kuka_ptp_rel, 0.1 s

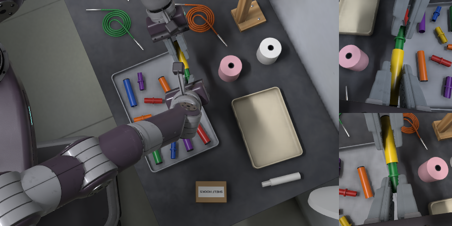R joints -26 45 67 23 61 32 53, 513 149 138, 17 60 -78, 95 13 30, 12. L joints 23 45 45 65 64 46 15, 503 226 139, 26 -59 -77, -96 -13 -23, 18. Torso joints 822. Base. Camera 413 -212 1370, 3 23 -97, 99 -15 0

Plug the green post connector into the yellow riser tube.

R: PTP_REL {A1 -0.26, A2 0.22, A3 -0.31, A4 0.01, A5 -0.06, A6 -0.12, A7 0.29}
R: GRIP(0.4)
L: GRIP(0.0)
